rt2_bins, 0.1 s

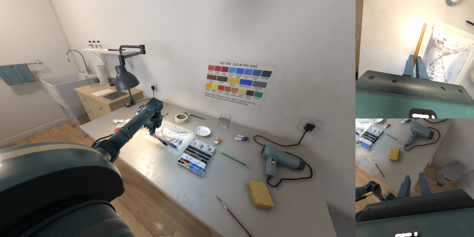R 384 -365 243, 57 42 -70, 65 -76 8, 23. L 477 501 94, -2 25 -97, 100 9 0, 8. Base. Head 35 33. Camera 102 51 566, 69 48 -55, 57 -82 0

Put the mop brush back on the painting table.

0 128 128 128 128 128 128 202 123 131 126 123 125 141 255 128 128 128 128 128
